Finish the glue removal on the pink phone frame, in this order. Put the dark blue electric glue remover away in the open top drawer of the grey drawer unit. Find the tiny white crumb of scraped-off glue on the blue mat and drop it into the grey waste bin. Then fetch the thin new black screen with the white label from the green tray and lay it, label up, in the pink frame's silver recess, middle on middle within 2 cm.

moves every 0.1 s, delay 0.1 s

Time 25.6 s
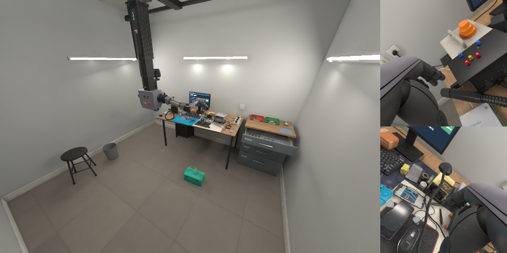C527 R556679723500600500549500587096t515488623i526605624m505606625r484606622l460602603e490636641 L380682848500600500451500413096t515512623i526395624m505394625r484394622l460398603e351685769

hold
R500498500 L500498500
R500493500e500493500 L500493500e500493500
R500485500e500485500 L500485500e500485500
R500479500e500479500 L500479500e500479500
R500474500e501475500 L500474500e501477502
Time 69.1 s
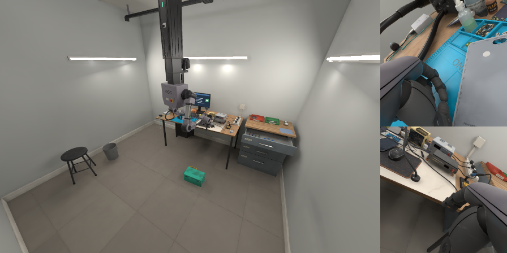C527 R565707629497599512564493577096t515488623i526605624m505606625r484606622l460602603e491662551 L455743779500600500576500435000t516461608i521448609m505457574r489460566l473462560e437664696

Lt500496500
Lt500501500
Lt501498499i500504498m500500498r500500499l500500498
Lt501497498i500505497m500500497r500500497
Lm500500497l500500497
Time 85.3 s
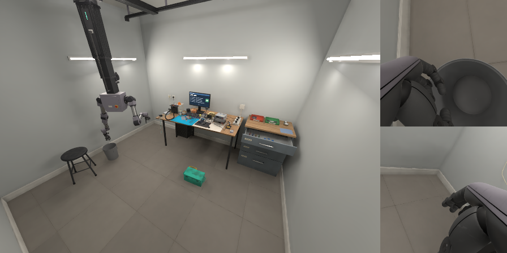C527 R296752780490599506490493599096t515488623i526605624m505606625r484606622l460602603e300706672 L114835736500587450501450413011t516472608i522436609m505457574r489460566l473462560e144708726

R500490500e500490500 L500490500e500490500
R500484500e500483500 L500483500e500483500
R500479500e500479500 L500478500e499476511
R500474500e501478500 L500473500e496468527
R500473501e502478500 L500472501e496467528
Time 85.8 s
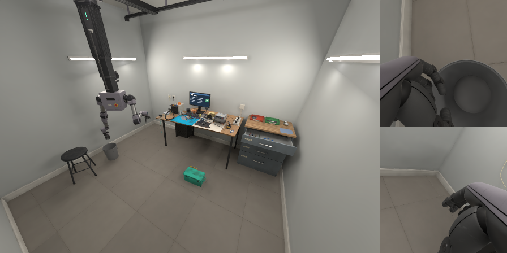C527 R296746780490599506490493599096t515488623i526605624m505606625r484606622l460602603e300700672 L114829736500587450501450413011t516472608i522436609m505457574r489460566l473462560e144701728

R500477501e501479500 L500476501e498474512
R500479500e500479500 L500478499e500478503
R500479499e500479500 L501479498e500479501
R500480500e499479500 L500480500e501480497
R500480501e500479500 L500480501e500480498
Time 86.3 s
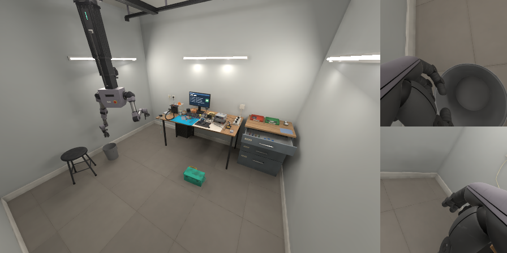C527 R296733780490599506490493599096t515488623i526605624m505606625r484606622l460602603e301689672 L114816736500587450501450413011t516472608i522436609m505457574r489460566l473462560e143687735

R500479500e500479500 L501479499e500478502
R500479500e500479500 L500478500e499478503
R500479500e500479500 L499479501e500479499
R500479500e500479500 L500479500e500480497
R500479499e499478500 L501479499e501480498
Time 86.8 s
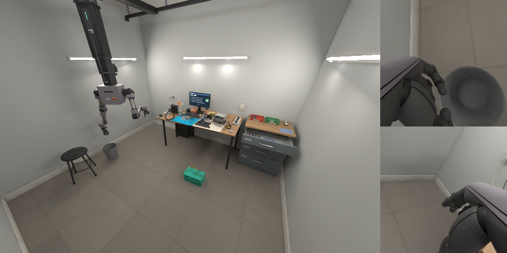C527 R296722780490599506490493599096t515488623i526605624m505606625r484606622l460602603e301678672 L113805736500587450501450413011t516472608i522436609m505457574r489460566l473462560e143676735

R500479500e499478500 L501479499e500479500
R500480500e500479500 L500480500e500480499
R500480500e500480500 L499480500e500480498
R500483500e499480500 L500483500e502485488
R500488500e497482500 L500487500e505494467
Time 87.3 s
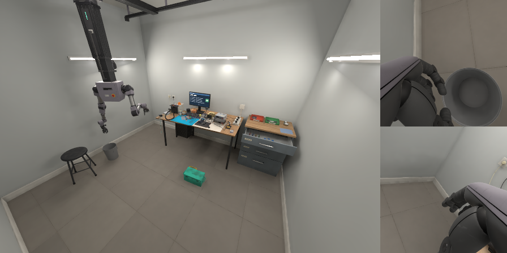C527 R296711780490599506490493599096t515488623i526605624m505606625r484606622l460602603e301666672 L114794736500587450501450413011t516472608i522436609m505457574r489460566l473462560e143665734

R500494500 Le504499473
L501499498e501500491
hold
hold
hold
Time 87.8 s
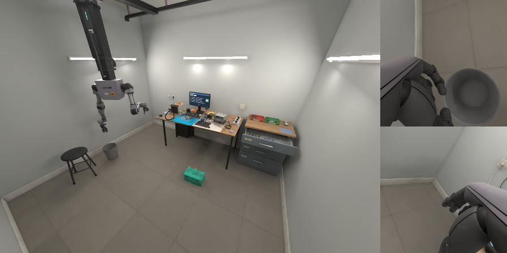C527 R296708780490599506490493599096t515488623i526605624m505606625r484606622l460602603e300662672 L114790736500587450501450413011t516472608i522436609m505457574r489460566l473462560e144663726

L499498502501500500500t500501500i500499500e500507468
L500491505501499500500t500504500i501495500e501511438
L503486502501498500500t500508500i501492500e500507440
L503486503502498500500t500510500i501490500
L503476512503497501500t500511502i501490502
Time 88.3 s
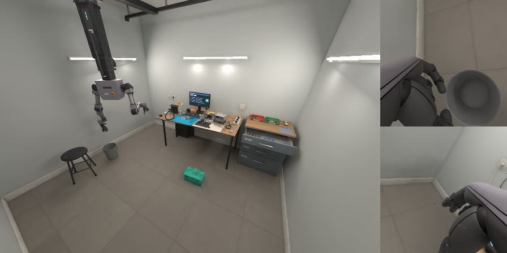C527 R296708780490599506490493599096t515488623i526605624m505606625r484606622l460602603e300662672 L114787737501587451502451413017t516476608i523431609m505457574r489460566l473462560e144666708

L504463517504495501500t500510506i501490507
L506454517505493500500t500511511i501492510
L507451519506493500500t499511513i500493512
L507449523506493501500t500509510i501492509
L507449522506493500500i500493505
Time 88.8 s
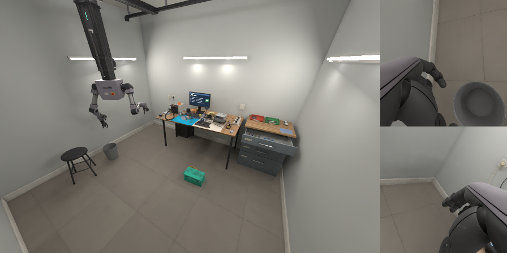C527 R296708780490599506490493599096t515488623i526605624m505606625r484606622l460602603e300662672 L116768746503591458511458410043t515493620i524415621m505457574r489460566l473462560e140663686

L506449522506493500500t500502501i500495501
L506449522505493500500t500502500i500498500
L506449524505493501500
L506450524505494501500
L507451523505494501500
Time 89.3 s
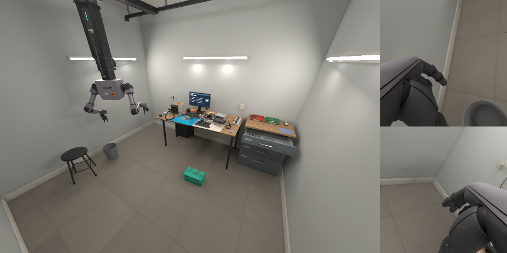C527 R296708780490599506490493599096t515488623i526605624m505606625r484606622l460602603e300662672 L120741758506595469523468408053t515499625i525408625m505457574r489460566l473462560e133656676

L506451524505494501500
L506451525505493501500
L506451526505493501500
L507452526505494502500
L507452527505494502500
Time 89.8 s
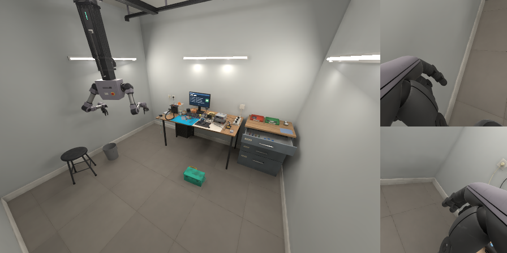C527 R296708780490599506490493599096t515488623i526605624m505606625r484606622l460602603e300662672 L123714771507597479535478409053t515500624i525408625m505457574r489460566l473462560e126653677

L507451527505494502500
L506451527505494502500
L506453527504494502500
L507452528504494502500
L507453528505494503500
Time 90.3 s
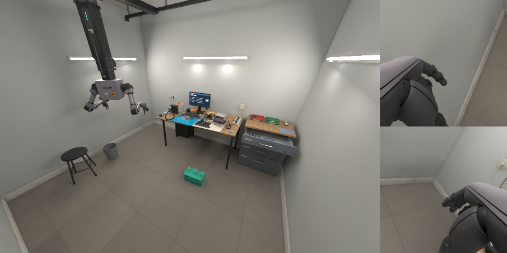C527 R296708780490599506490493599096t515488623i526605624m505606625r484606622l460602603e300662672 L127689786505599489546488412053t515500624i525408625m505457574r489460566l473462560e127657690

L507452528505494503500
L507456526504494502500
L506460524504495502500
L504468519503496502500
L503476514502497502500
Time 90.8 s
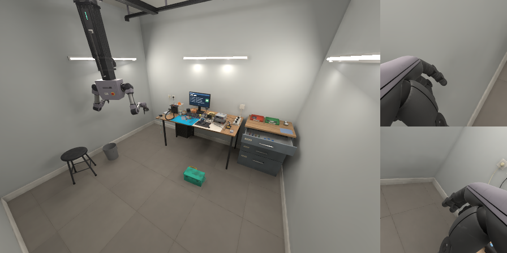C527 R296708780490599506490493599096t515488623i526605624m505606625r484606622l460602603e300662672 L130665800502600498555497417053t515500624i525408625m505457574r489460566l473462560e140664715

L502486508
L501495503
hold
L500500500
hold
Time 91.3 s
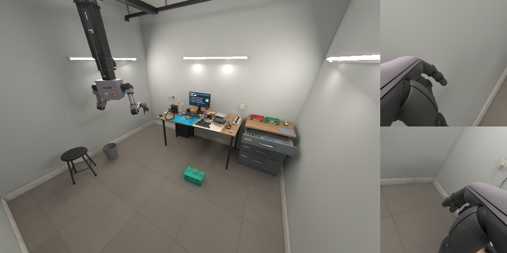C527 R296708780490599506490493599096t515488623i526605624m505606625r484606622l460602603e300662672 L131658804500600500557500418053t515500624i525408625m505457574r489460566l473462560e145664724

B500497496
B500491489
B501483480
B501475471
B501468462
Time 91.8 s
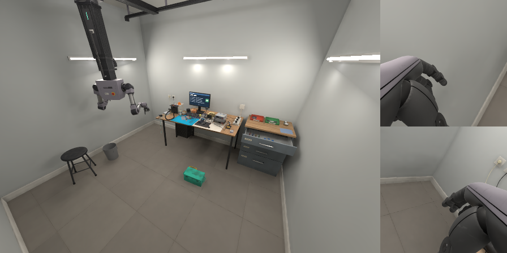C527 R302708778490599507493493599096t515488623i526605624m505606625r484606622l460602603e303662670 L137658807500600500555500416053t515500624i525408625m505457574r489460566l473462560e150664727

B500461453
B500455446
B500449438
B500444432
B499441429
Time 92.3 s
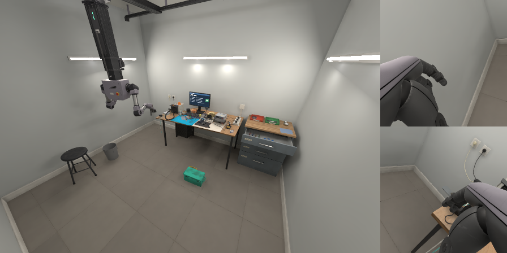C527 R337708762491599508511493599096t515488623i526605624m505606625r484606622l460602603e319662656 L181658821500600500539500408053t515500624i525408625m505457574r489460566l473462560e178664739

B499436423
B499435421
B499432417
B498431416
B498430416
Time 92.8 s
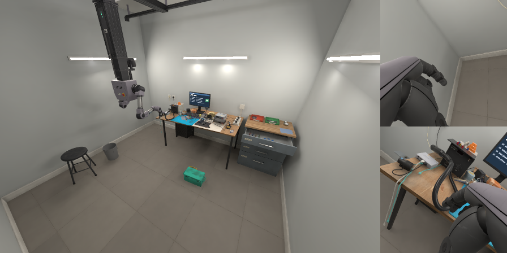C527 R385707726494599511538493592096t515488623i526605624m505606625r484606622l460602603e338662629 L252658826499600500512500401053t515500624i525408625m505457574r489460566l473462560e227664748

B498431417
B499433418
B499437423
B499439425
B499442430
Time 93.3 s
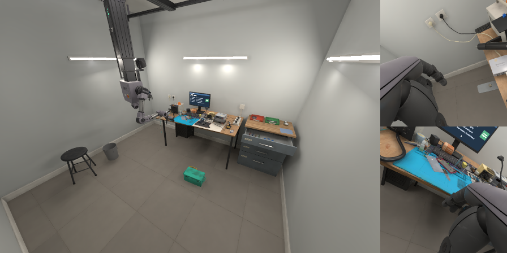C527 R423707674497599512564493577096t515488623i526605624m505606625r484606622l460602603e349662595 L325658809499600500481500402053t515500624i525408625m505457574r489460566l473462560e278664742

B500448437
B500453443
B500460452
B500466458
B501474468
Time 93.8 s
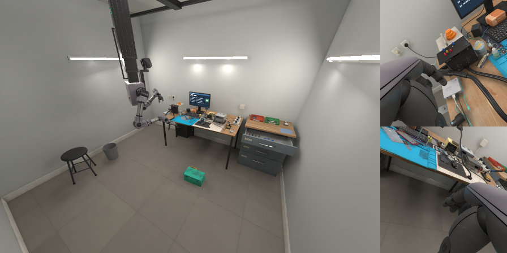C527 R440708628500599512580493560096t515488623i526605624m505606625r484606622l460602603e350662568 L375658782499600500460500408053t515500624i525408625m505457574r489460566l473462560e314664728

B501481477
B501488485
hold
B503499498
B508499497
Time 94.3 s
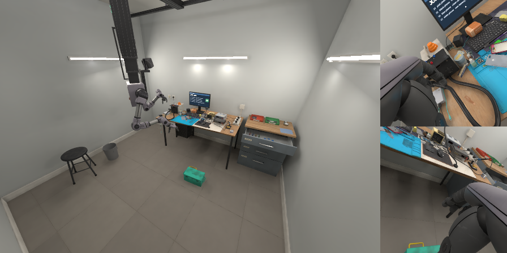C527 R443707611501599512584493554096t515488623i526605624m505606625r484606622l460602603e349662559 L391658770500600500453500412053t515500624i525408625m505457574r489460566l473462560e326664721

B514498493
B520497490
B525496487
B531495484
B536494482
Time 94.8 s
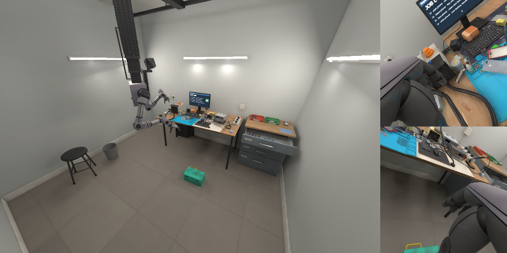C527 R450708612501599512585493551096t515488623i526605624m505606625r484606622l460602603e354662562 L401658771500600500450500413053t515500624i525408625m505457574r489460566l473462560e335664724

B540493480
B545492478
B550492475
B553492474
B556491472
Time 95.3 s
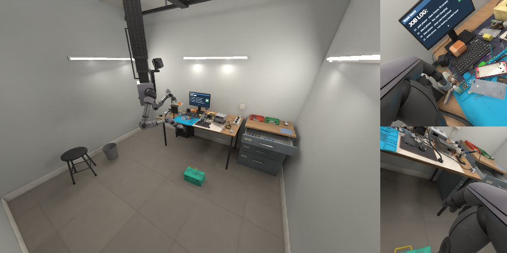C527 R470708609502599512589493545096t515488623i526605624m505606625r484606622l460602603e370662567 L434658772500600500444500417053t515500624i525408625m505457574r489460566l473462560e364664730

B560490470
B563489468
B568488466
B569488466
B570488465
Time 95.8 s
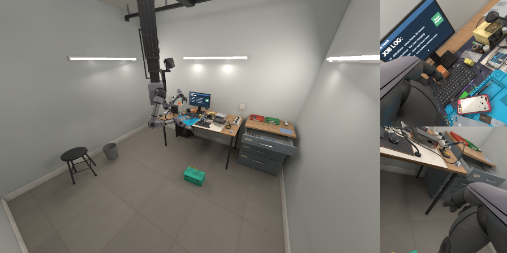C527 R498708603504599512594493534096t515488623i526605624m505606625r484606622l460602603e394662573 L481658769500600500435500424053t515500624i525408625m505457574r489460566l473462560e407664736

B572488464
B573488463
B576487462
B574487463
B576486462
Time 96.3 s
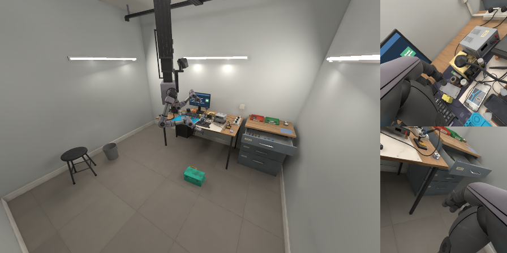C527 R530707592505599511597492521096t515488623i526605624m505606625r484606622l460602603e423662576 L535658759500600500425500434053t515500624i525408625m505457574r489460566l473462560e457664735

B573487463
B574487463
B572488464
B571488465
B569488466
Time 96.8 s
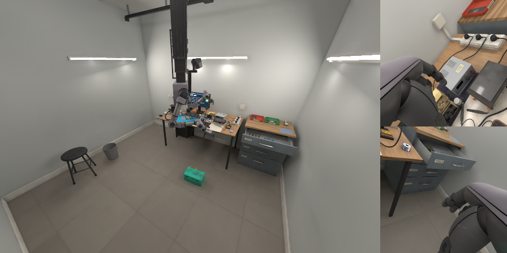C527 R560708576507599510599493508096t515488623i526605624m505606625r484606622l460602603e452662575 L588658741500600500417500445053t515500624i525408625m505457574r489460566l473462560e508664728

B565489468
B562490468
B560490470
B556491472
B552492474
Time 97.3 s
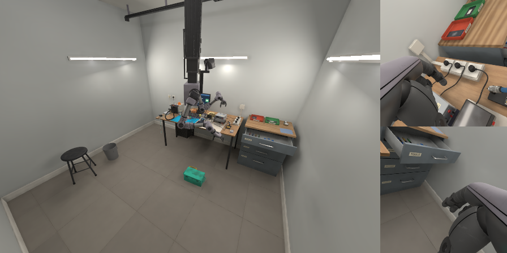C527 R585707559508599509600493496096t515488623i526605624m505606625r484606622l460602603e478662570 L633658719500600500411500455053t515500624i525408625m505457574r489460566l473462560e552664716

B547492476
B544493478
B538494481
B534495483
B529496486
